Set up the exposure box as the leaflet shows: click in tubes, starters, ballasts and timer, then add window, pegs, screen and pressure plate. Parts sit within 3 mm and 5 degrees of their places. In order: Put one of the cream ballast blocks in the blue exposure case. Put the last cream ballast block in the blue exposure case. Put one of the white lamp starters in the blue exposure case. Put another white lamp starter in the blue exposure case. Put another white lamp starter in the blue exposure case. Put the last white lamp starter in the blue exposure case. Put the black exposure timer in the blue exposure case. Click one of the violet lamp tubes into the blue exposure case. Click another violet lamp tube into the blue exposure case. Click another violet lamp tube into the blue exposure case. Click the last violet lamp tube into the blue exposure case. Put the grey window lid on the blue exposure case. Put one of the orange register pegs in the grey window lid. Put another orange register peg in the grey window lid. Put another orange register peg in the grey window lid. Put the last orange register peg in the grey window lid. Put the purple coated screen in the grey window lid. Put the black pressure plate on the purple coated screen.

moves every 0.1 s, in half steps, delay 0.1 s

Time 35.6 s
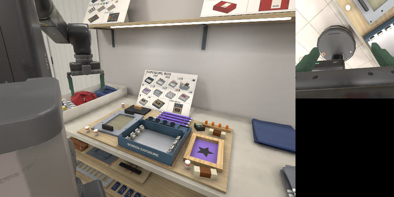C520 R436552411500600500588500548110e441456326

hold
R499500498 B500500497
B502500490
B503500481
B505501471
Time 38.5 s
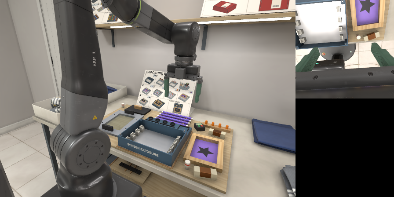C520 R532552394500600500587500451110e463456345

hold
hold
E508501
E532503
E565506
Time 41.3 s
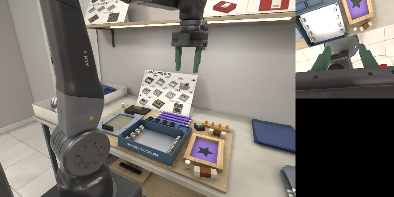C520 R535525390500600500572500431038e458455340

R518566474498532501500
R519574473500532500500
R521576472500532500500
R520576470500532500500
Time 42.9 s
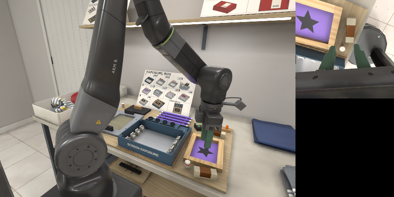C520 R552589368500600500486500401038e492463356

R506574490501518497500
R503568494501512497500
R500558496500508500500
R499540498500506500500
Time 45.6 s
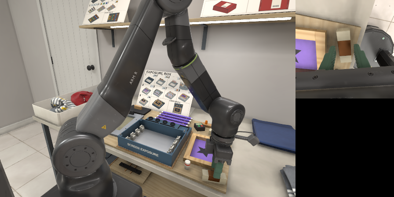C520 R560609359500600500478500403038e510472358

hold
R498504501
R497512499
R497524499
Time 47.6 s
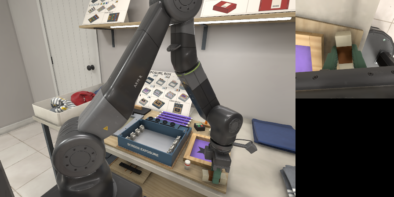C520 R560615359500600500477500403028e514475359

R483434530500502500500
R475424550
R470426565500504500500
R464442579500506500500
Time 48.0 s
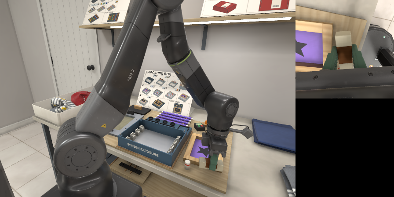C520 R556601367500600499476499403028e500467360

R460460589503508501500
R458478594503510501500
R457490595500512500500
R456498598500514500500
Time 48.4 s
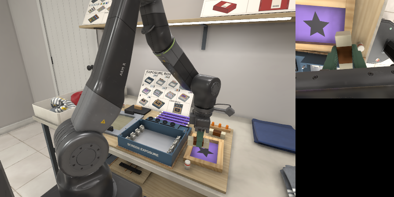C520 R548594386500600500470500405028e491465366

R456500598500514500500
R458500597503514501500
R458498597503514501500
R458498597500514500500
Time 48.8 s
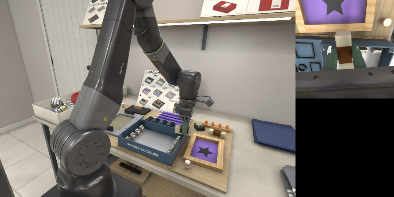C520 R539594408500600500460500408028e487467375

R458498597500512500500
R458498597503508501500
R458500592503506501500
R462502580500506500500
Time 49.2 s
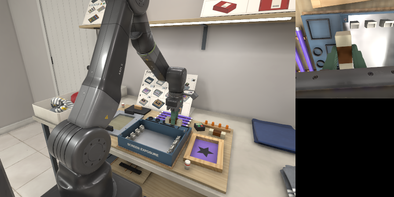C520 R530594429500600500453500412028e483470385

R471508564500504500500
R484520541
R490532519
R496528505
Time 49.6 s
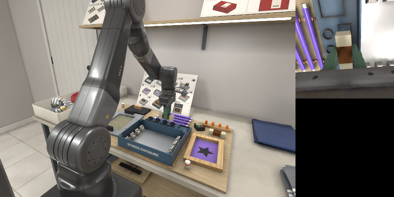C520 R525598441500600500451500413028e482474392

R499518498
hold
R499500498
hold
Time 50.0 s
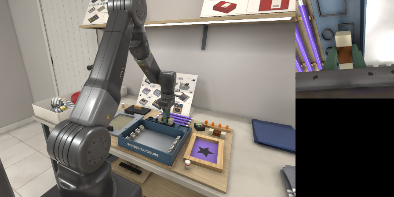C520 R525602441500600500451500413028e483475393

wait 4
R501498497
hold
hold
R499496498
hold
hold
R500494496
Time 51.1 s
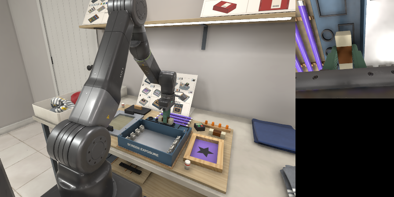C520 R525602441500600500451500413028e483475393

R501498493
R500506488
R500512488
R501510493
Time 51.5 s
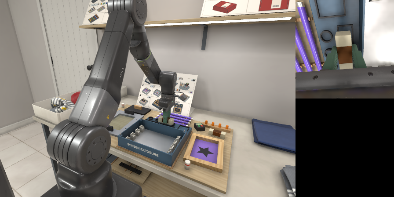C520 R525603440500600500451500413028e484475393

R500506496
hold
hold
hold
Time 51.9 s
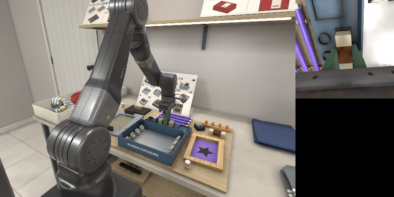C520 R526604439500600500451500413028e484476394

R499502498
R499510498
R499512498
R499510498
R499512498
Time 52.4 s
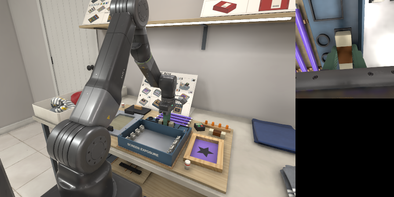C520 R526607439500600500451500413028e485477395

R499514498
R499516498
R499524498
R499528498
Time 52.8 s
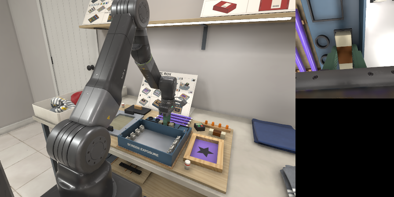C520 R526608439500600500451500413028e486478396

R499532498
hold
hold
R498518497
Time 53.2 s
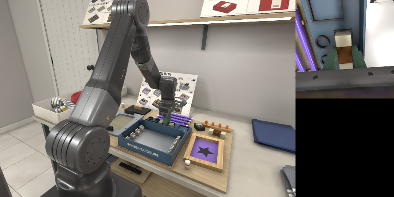C520 R526608439500600500451500413028e486478397

R498506497
R498498497
R498494497
hold
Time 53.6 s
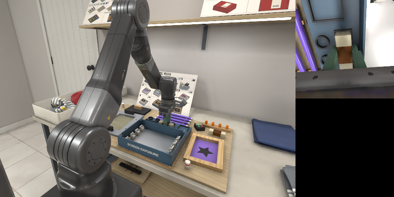C520 R526608439500600500451500413028e485478396

hold
R499496498500500500510
R499498498500500500509
hold
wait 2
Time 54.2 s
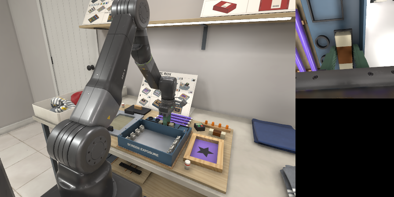C520 R526608439500600500451500413037e485478396

hold
R499500498
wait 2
R499490498
R499476498
R505458497
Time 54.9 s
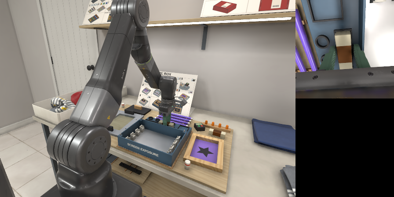C520 R526606439500600500451500413037e485477395

R516446496
R540456494500502500500
R564476492
R587490488
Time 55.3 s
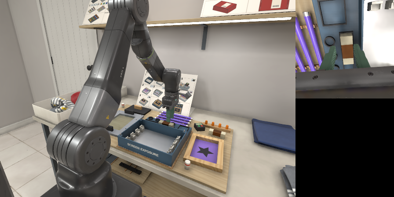C520 R534598438500600500450500413037e487475390

R601496485500502500500
R608500484
R608500484500502500500
R608498484500504500500
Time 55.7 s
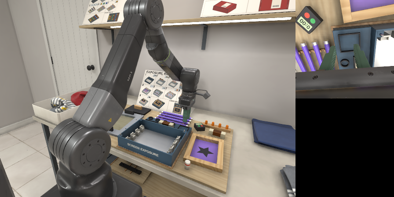C520 R557597435499600500449500414037e500480391

R606500485
R606510485501502497500
R602522487501502497500
R592536488
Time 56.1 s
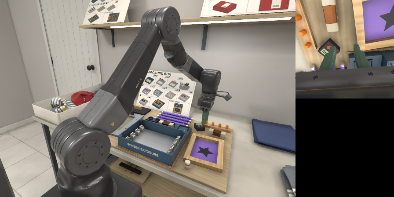C520 R580600432500600500447500415037e513490391

R575544490
R548536492
R525520495
R508506498
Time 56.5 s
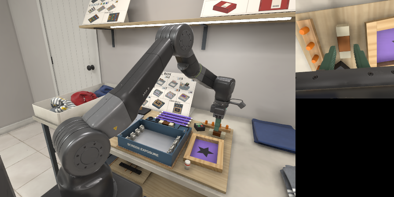C520 R592607430500600500447500415037e522499393

R500502500
R497500499500502500500
hold
hold
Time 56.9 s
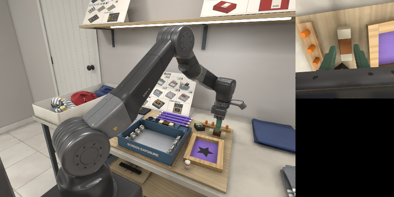C520 R592608430500600500447500416037e522500393

hold
hold
R496496500
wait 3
R497504499
R496510497500498500500
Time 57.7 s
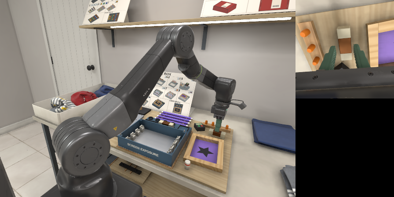C520 R592608430500600500447500416037e522499393

R496522497
R496530497
R497526499
R497516499
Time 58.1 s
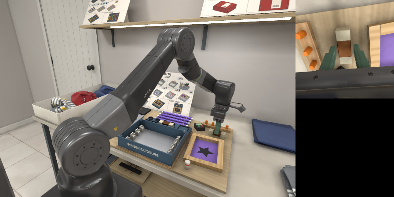C520 R591613430499600500447500415037e524502394

R497506499
hold
R500498500499500498482
hold
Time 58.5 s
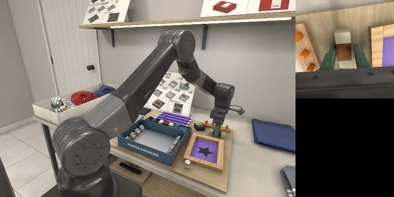C520 R591615430500600500447500415037e524503395

hold
R497496499
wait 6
R497488499
R493476499
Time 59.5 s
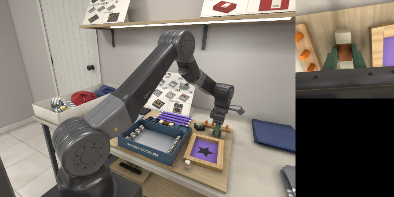C520 R591615430500600500447500415028e524502395

R481452504
R465432508
R442426511
R422436516
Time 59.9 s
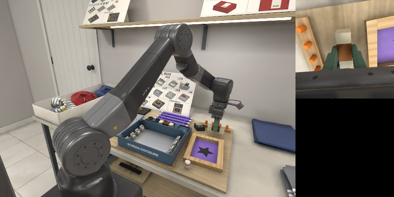C520 R587604431500600500447500415028e517493392

R409456521
R401474523
R396488523501498502500
R396494523
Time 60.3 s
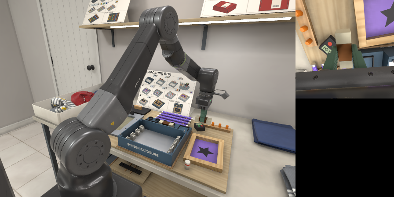C520 R567596436500600500447500415028e503483392

R396498523500498500500
R396498523500498500500
R396496523500498500500
R396496523500498500500
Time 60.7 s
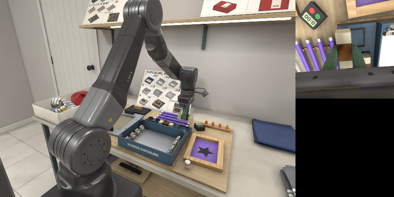C520 R545596441500600500449500414028e491477393

R396496523
R396498523501498502500
R399498524
R401498523
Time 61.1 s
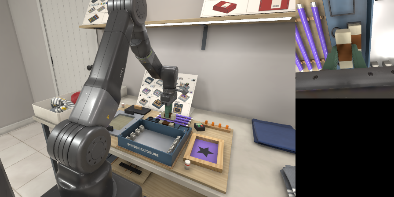C520 R523596447500600500450500413028e479474393

R414500518
R430506514500498500500
R456520508
R480530504
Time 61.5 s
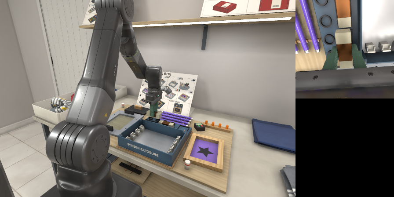C520 R505598451501600500451500413028e472473395

R494528501
R499518498
R500506496
hold
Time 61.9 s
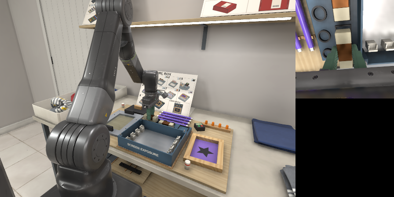C520 R504603451500600500451500413028e472476398

hold
hold
R500498500
hold
R499500498
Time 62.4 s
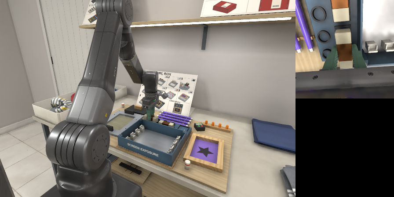C520 R504603451500600500451500413028e472476398

R499504498
R499508498
R500510500
R501510497
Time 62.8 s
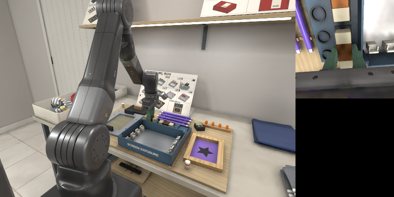C520 R504605451500600500451500413028e473477400

R501512497
R499518498
R499518498
R499524498
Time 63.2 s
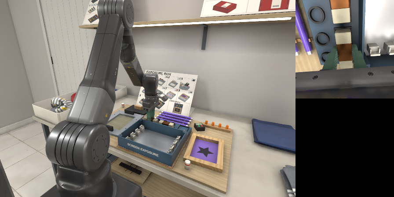C520 R504607451500600500451500413028e473477401

R499530498
R499530498
hold
hold
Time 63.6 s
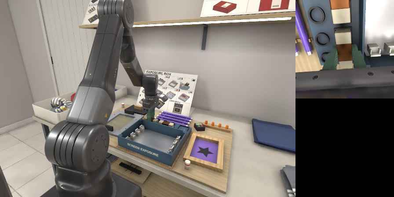C520 R504607451501600500451501413028e473478401

R497516499
R497504499
R497496499
R499492498
hold
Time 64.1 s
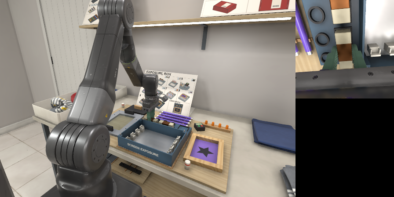C520 R504607451501600500451501413028e473477400

hold
R497494499500500500510
R497496499500500500509
hold
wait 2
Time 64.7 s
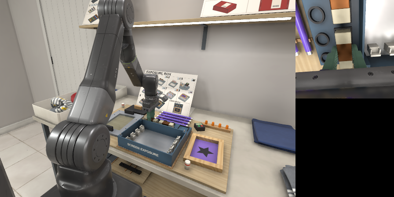C520 R504607451501600500451501413036e473477400

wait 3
R501500497
hold
R503502496
R503502496
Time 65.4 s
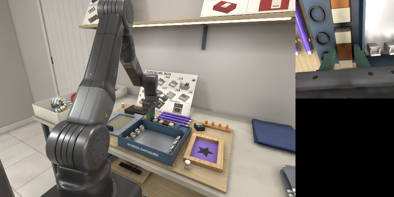C520 R504607451501600500451500413037e473477400

hold
hold
R499490498
R499478498
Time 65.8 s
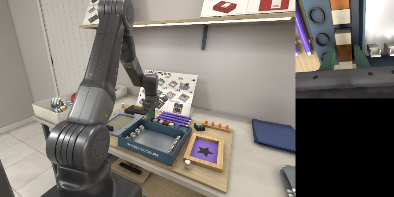C520 R504607451501600500451500413037e473477400

R496460497
R485446494500496500495
R464454488500490500500
R441472480500484500500
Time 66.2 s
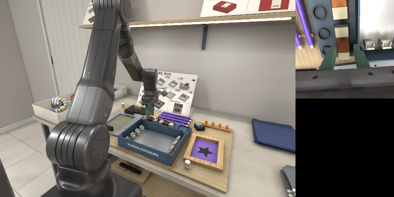C520 R501598450501600500454501411037e469472394

R419488474498476501500
R406496470498470501500
R397498468501468502500
R397498468501468502500
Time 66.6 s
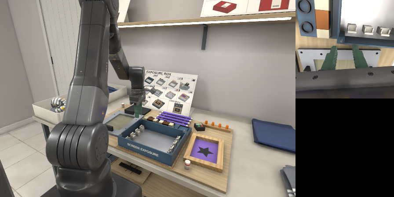C520 R481596444500600500473500404032e460468388

R396498466500466500500
R397500468500466500500
R399500467501468502500
R399500467499468503500
